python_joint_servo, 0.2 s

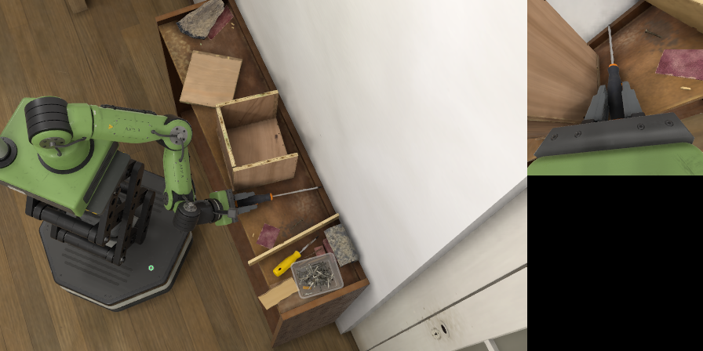R joints 53 114 -52 93 62 -103 -48, 132 -489 28, 64 -57 -51, -77 -55 -34, 27. Torso joints 267. Camera -420 -704 1834, 33 11 -94, 38 -93 3
arm.servo_j([0.931, 1.989, -0.907, 1.626, 1.078, -1.804, -0.843])
arm.gripper.move(0.027)
torso.move(0.267)

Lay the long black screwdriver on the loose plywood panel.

arm.servo_j([0.955, 1.920, -0.879, 1.677, 1.132, -1.874, -0.831])
arm.gripper.move(0.000)
torso.move(0.265)
